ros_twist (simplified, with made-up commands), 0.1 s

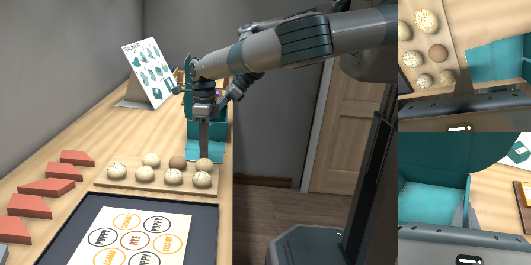R 593 -106 28, 62 -1 -79, -1 -100 0, 9. L 601 281 34, -6 8 -100, -10 -99 -7, 0. Base. Camera 582 1232 489, 4 -93 -37, -100 -6 5

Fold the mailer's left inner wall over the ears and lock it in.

right_twist: {linear: {x: 0.000, y: 0.000, z: 0.000}, angular: {x: 0.00, y: 0.00, z: 0.00}}
right_gripper: {position: 0.000}
left_twist: {linear: {x: 0.004, y: -0.001, z: -0.057}, angular: {x: 0.00, y: 0.00, z: 0.00}}
left_gripper: {position: 0.000}
cmd_vel: {linear: {x: 0.000, y: 0.000}, angular: {z: 0.00}}
